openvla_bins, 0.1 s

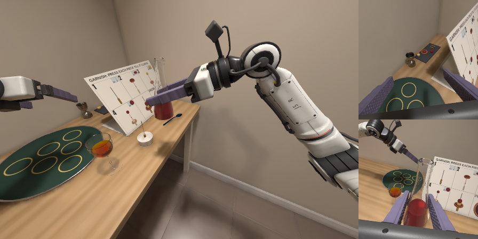R -69 -66 353, -88 20 43, 25 -58 78, 48. L -450 -63 420, -20 2 98, 96 -19 20, 128. Base. Head 3 36. Camera 419, 0 -80 -59

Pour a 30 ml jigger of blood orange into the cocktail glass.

128 128 128 128 128 128 75 122 127 126 128 122 126 255 128 128 128 128 128
